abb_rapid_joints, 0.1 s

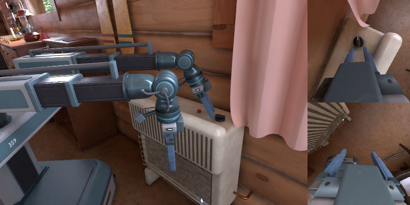R joints 4 87 118 0 -90 -4, 654 -216 612, 0 0 -100, 0 -100 0, 80. L joints -12 145 151 -1 -66 -2, 826 3 633, 40 -7 -91, -25 -97 -4, 30. Torso joints 362. Camera 662 -686 1032, -8 90 -44, 99 4 -11
T_ROB_R: MoveAbsJ [4.3,86.7,118.4,0.0,-90.0,-4.4], vmax, fine, tool0;
T_ROB_R: g_MoveTo 80.0;
T_ROB_L: MoveAbsJ [-12.5,145.4,151.0,-1.3,-66.1,-2.5], vmax, fine, tool0;
T_ROB_L: g_MoveTo 30.0;
Set_torso [361.8];

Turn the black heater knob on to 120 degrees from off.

T_ROB_L: MoveAbsJ [-12.5,156.8,162.3,-1.1,-67.6,-2.5], vmax, fine, tool0;
